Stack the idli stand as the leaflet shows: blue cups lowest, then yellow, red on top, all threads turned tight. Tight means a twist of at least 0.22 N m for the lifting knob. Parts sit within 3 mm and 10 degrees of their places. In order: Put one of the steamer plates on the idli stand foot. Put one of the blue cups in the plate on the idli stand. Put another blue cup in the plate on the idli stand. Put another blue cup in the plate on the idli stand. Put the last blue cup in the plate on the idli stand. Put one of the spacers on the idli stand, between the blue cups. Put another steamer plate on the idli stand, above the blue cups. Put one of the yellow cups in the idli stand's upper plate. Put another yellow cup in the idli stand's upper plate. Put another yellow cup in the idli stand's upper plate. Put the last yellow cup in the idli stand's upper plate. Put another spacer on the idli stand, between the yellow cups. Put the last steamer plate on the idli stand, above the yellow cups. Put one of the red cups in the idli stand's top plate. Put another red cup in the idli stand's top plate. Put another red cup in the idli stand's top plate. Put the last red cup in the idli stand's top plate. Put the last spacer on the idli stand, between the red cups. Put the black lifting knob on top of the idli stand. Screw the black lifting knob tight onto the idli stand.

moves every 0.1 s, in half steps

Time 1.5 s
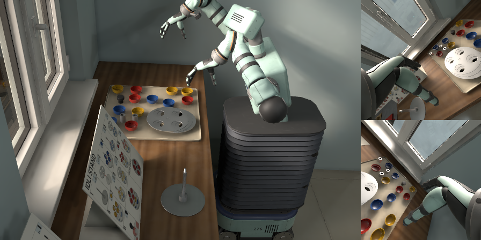C536 R500684667500600500400500497080t513490603i518589604m503590605e535662739 L529692581500600500600500503081t513510603i518411604m503410605e585680523

R503498503 L503496503
R504490501e506490500 L504490501
R507476501e520466500 L507476501499500501500e504480501
R510458501500500503500e530446501 L509460503500500503500e507462501
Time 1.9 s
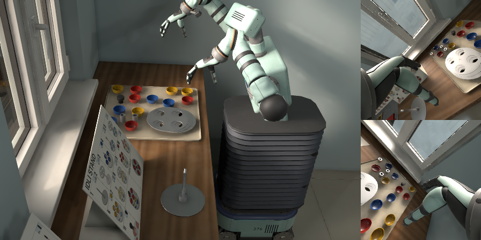C536 R500681667500600500400500497080t513490603i518589604m503590605e537658739 L529689581500600500600500503081t513510603i518411604m503410605e586678523

R510446501e531438500 L509448503e509450503
R507444501499500501500e528438497 L507444501e506448503
R503454503e521448498 L504452501e504452501
R499458504e517452497 L500458503e504452501
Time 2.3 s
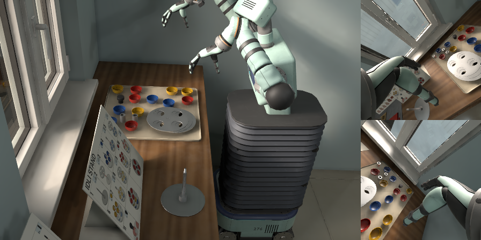C536 R502669667499600500400499497080t513490603i518589604m503590605e544644738 L531678581499600500600501503081t513510603i518411604m503410605e588667524

R497458503e516452496 L497456503e506452503
R499460501e513454496 L500458503e504454501
R501460501e513454496 L501460501e504454501
R501458501e513454496 L501460501e504454501
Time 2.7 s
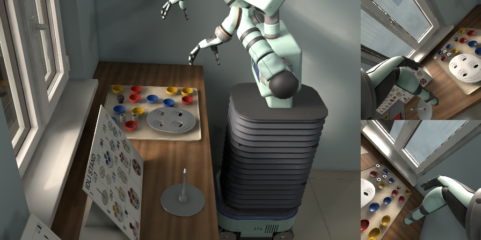C536 R501660667499600500400499497080t513490603i518589604m503590605e548633738 L530669581499600500600501503081t513510603i518411604m503410605e589656524

R500462503500500500500e510456496 L500460503e501456501
R499472501e507460496 L497470503e501458501
R496488501e503474497 L496484501499500499500e500474500
R497498503499500499500 L499496501e494494500
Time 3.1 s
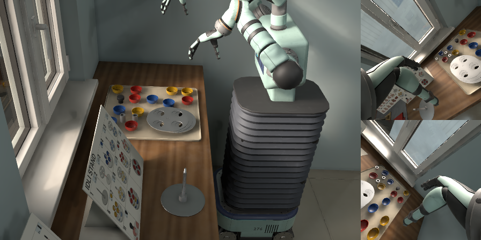C536 R500656667500600500400500497080t513490603i518589604m503590605e550625737 L529664581500600500600500503081t513510603i518411604m503410605e590648524

hold
R501496501500500500500
hold
hold
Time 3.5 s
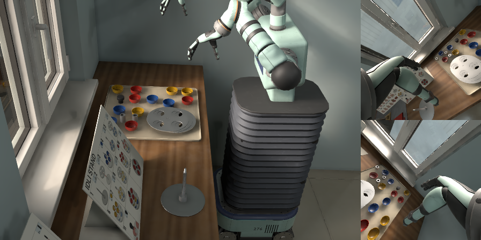C536 R500657667500600500400500497080t513490603i518589604m503590605e550625737 L529664581500600500600500503081t513510603i518411604m503410605e590648524

Lm500501500
R503494503 Li498500500m500513500
Li497500500m500540488
Li496500500m501547471
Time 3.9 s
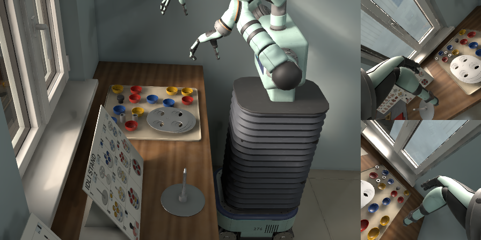C536 R500656667500600500400500497080t513490603i518589604m503590605e550625737 L529664581500600500600500503075t513510603i516411604m503436601e590648524

L501496501i497500500m502538460
Li498500500m502518467
hold
hold
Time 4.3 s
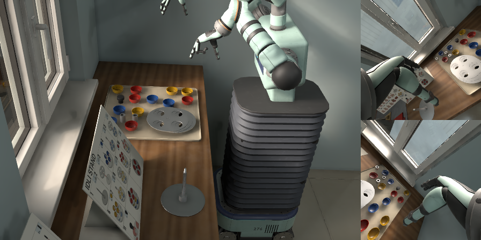C536 R500656667500600500400500497080t513490603i518589604m503590605e550625737 L529664581500600500600500503061t513511603i513411604m505463563e590648524

hold
Rm500499500
Ri498500500m500487500
Ri497500500m500460488
Ri496500500m501453471
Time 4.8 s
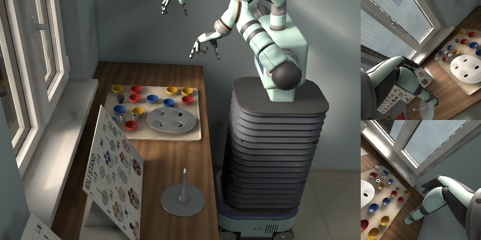C536 R500656667500600500400500497074t513490603i516589604m503564601e550625737 L529664581500600500600500503061t513510603i513411604m505464563e590648524

Ri496500500m502462460
Ri498500500m502482467
hold
hold
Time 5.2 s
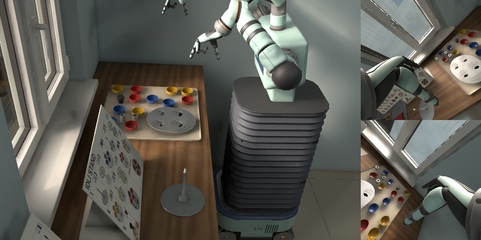C536 R500656667500600500400500497060t513490603i513589604m505537563e550625737 L529664581500600500600500503061t513510603i513411604m505464563e590648524

hold
B500503501
B501510505
B503521510
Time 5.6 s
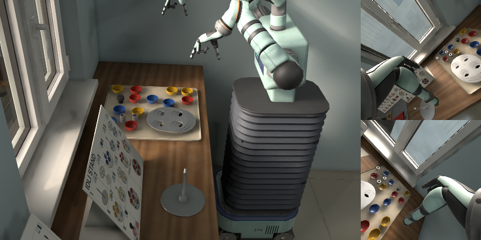C536 R500656664500600499400500496060t513490603i513589604m505536563e549625735 L530664579500600499600500504061t513510603i513411604m505464563e591648522

B504533515
B504543519
B505551523
B505557526
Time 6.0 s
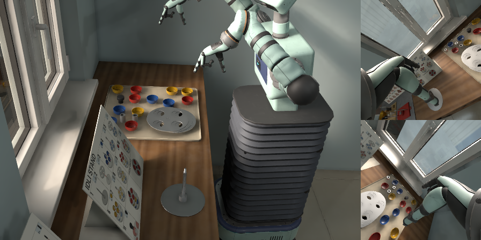C536 R498656635500600500401500489060t513490603i513589604m505536563e544625712 L533664552500600500599500511061t513510603i513411604m505464563e597648502

B505562528
B506564529
B506565530
B506563529
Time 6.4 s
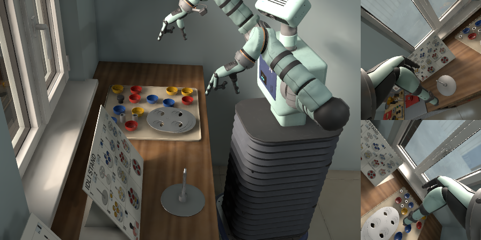C536 R499656596500600500402500480060t513490603i513589604m505536563e538625678 L541664516500600500598500519061t513510603i513411604m505464563e609648473

B506560527
B505554525
B504546521
B503537517
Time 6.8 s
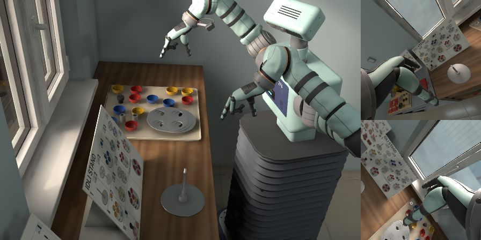C536 R503656564500600500404500474060t513490603i513589604m505536563e535625648 L551665487500600500596500526061t513510603i513411604m505464563e621648449

B503527512
B502515507
hold
hold
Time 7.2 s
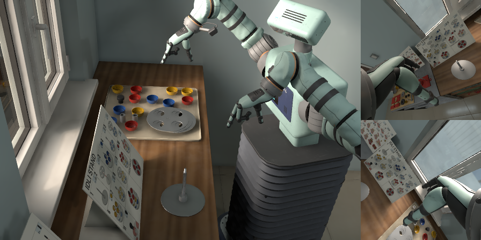C536 R504656556500600500404500472060t513490603i513589604m505536563e535625638 L553664481500600500596500528061t513510603i513411604m505464563e625648441

hold
hold
hold
hold
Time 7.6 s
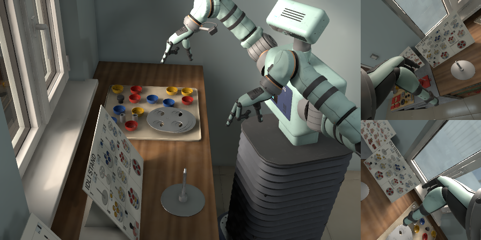C536 R504656557500600500404500472060t513490603i513589604m505536563e535625637 L553664481500600500596500528061t513510603i513411604m505464563e626648441

hold
hold
hold
hold
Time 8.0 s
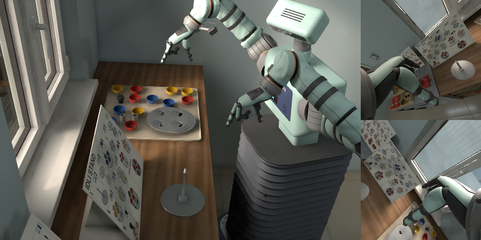C536 R504656557500600500404500472060t513490603i513589604m505536563e535625638 L553664481500600500596500528061t513510603i513411604m505464563e626648441

R502506510497502500500t500504501i500496501 L495508520503502500500t500496501i500504501
R502518518494504500500t500508500i500491499 L486524540504504501500t500492501i499509500
R499534530494504500500t500511496i500489496 L476538561504504501500t500489496i500511496
R498546542496504499500t500513490i500487489 L470546577504504501500t500487490i500513489
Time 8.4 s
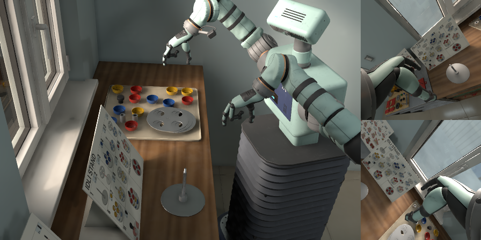C536 R503662561500600497403499474045t513499603i513578602m505536563e534627642 L549671491500600503597500526046t513501603i513422603m505464563e619649441

R498556548496504499500t500513487i500489488 L467552585504504501500t500488487i500511487
R498560551496504499500t500511490i500491491 L467554585507504501500t500490489i500509490
R499560552494504500500t500504499i500497500m500500499 L468554584509506503500t500498499i500501500
R500560551494504500500t500499499i500500498 L470554582509506503500t500493499i501506500m500500498
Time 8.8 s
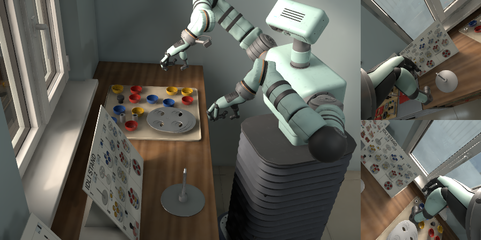C536 R502676572500600492403498477029t513510593i513568594m505536562e534634654 L540684509499600507597499522031t513491593i513431594m505464563e599652444

R499562550493504499500t500501499i500502500 L470554582507506501500t500497498i500502499m500499500
R499562550493506499500t500505498i500495497m500500499 L468554581506506503500t500495498i500504498m500500499
R499562550493506499500t500500498i500500499m500500501 L467554582507504504500t500489495i501510495m500500498
R499562550494504500500t499500500i500499500m500500501 L468554581509504503500t500501499i500499499m500500501e418550552
